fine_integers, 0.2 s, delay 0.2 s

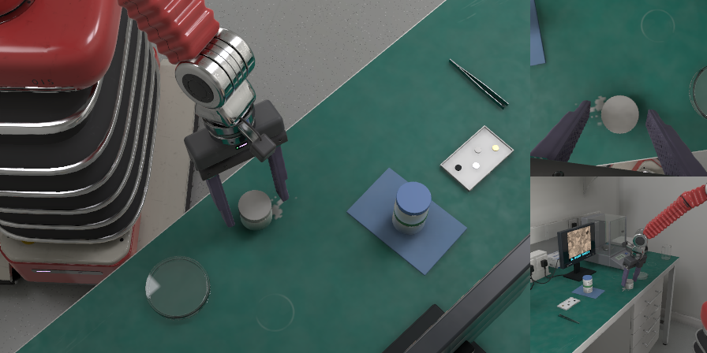R 413 473 39, 24 13 -96, 50 -87 0, 78. Camera 925 575 1209, -43 -7 -90, -6 100 -5
41340,47321,3919,-29413,-7922,-4129,7751

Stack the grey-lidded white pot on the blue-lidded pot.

41718,47461,2557,-29406,-7923,-4134,4351
